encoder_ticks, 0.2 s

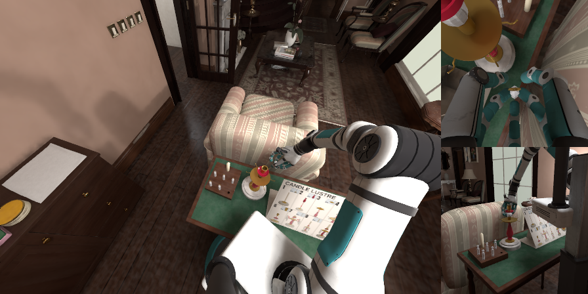R joints -21 42 100 30 54 8, 494 273 956, -31 31 -90, 93 -8 -35, 33, tips 0 -30 147, 29 -10 147, 8 10 147, -18 25 146, -12 -4 147. Torso joints 771. Base. Camera -5 237 1705, 40 38 -83, 69 -73 0
1812,2521,3187,2387,2657,2136,33,0,-30,147,29,-10,147,8,10,147,-18,25,146,-12,-4,147,771,0,0,2048

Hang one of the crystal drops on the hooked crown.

1800,2545,3152,2343,2703,2076,18,0,-30,147,29,-10,147,2,4,143,-18,24,146,-5,0,143,771,0,0,2048
